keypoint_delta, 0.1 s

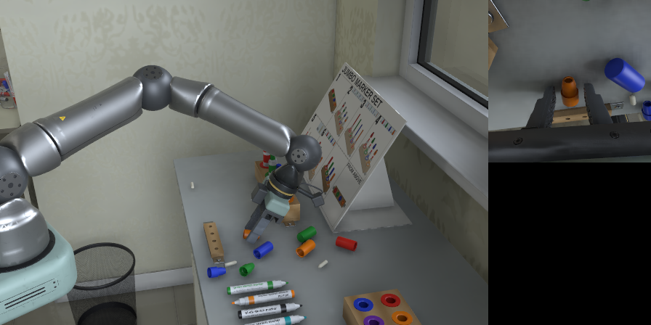R -1 744 1110, -50 86 -3, 5 0 -100, 35. Base. Camera 763, -1 46 89, 100 2 0

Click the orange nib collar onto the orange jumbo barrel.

R499502500 B500500500
